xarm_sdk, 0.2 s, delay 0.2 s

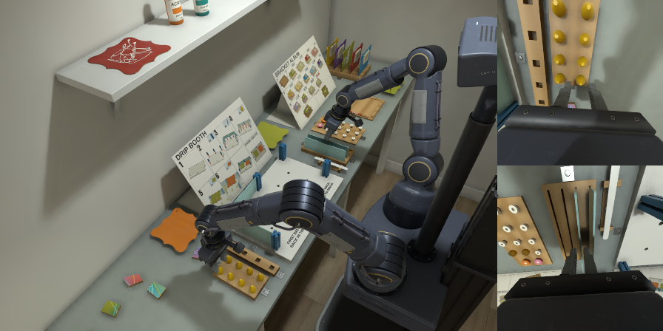R 452 -331 81, 26 0 -97, -1 100 0, 13. L 498 384 52, 0 0 -100, 0 100 0, 34. Base. Camera 12 834 1097, 43 -58 -69, -83 -55 -6
right.set_servo_cartesian([452.3, -331.4, 81.1, 179.8, 14.9, -179.7])
right.set_gripper_position(99)
left.set_servo_cartesian([498.4, 384.0, 51.5, 179.9, 0.3, -179.7])
left.set_gripper_position(266)
base.move(0.0, 0.0, 0.0)

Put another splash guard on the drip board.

right.set_servo_cartesian([450.6, -329.2, 76.1, 180.2, 15.2, -180.0])
left.set_servo_cartesian([498.4, 384.2, 51.4, 180.0, 0.2, -179.7])
base.move(0.1, -0.1, 0.0)
